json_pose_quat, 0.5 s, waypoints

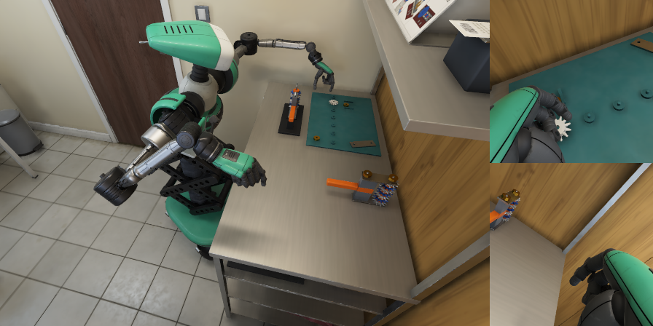R 413 -405 252, 31 1 -95, 95 0 31, 39, tips 15 10 125, 16 84 126, 7 44 74, -10 40 66, -21 39 59. L 570 464 112, 1 -41 -91, -100 -4 0, 45, tips 15 -6 124, 15 -88 125, 6 -44 74, -10 -40 66, -21 -39 60. Base. Camera 542 -860 815, -21 67 -71, 96 30 -1
{"right": {"position": [0.413, -0.405, 0.252], "rotation": [0.107, 0.698, 0.699, 0.114], "gripper": 0.039, "thumb": [0.015, 0.010, 0.125], "index": [0.016, 0.084, 0.126], "middle": [0.007, 0.044, 0.074], "ring": [-0.010, 0.040, 0.066], "little": [-0.021, 0.039, 0.059]}, "left": {"position": [0.570, 0.464, 0.112], "rotation": [0.145, 0.706, -0.677, 0.149], "gripper": 0.045, "thumb": [0.015, -0.006, 0.124], "index": [0.015, -0.088, 0.125], "middle": [0.006, -0.044, 0.074], "ring": [-0.010, -0.040, 0.066], "little": [-0.021, -0.039, 0.060]}, "base": [0.000, 0.000, 0.000]}

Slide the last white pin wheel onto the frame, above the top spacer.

{"right": {"position": [0.414, -0.404, 0.253], "rotation": [0.107, 0.697, 0.699, 0.115], "gripper": 0.040}, "left": {"position": [0.640, 0.512, 0.076], "rotation": [0.134, 0.787, -0.573, 0.184], "thumb": [0.015, -0.005, 0.124], "middle": [0.006, -0.044, 0.075], "ring": [-0.010, -0.040, 0.067], "little": [-0.021, -0.039, 0.059]}}
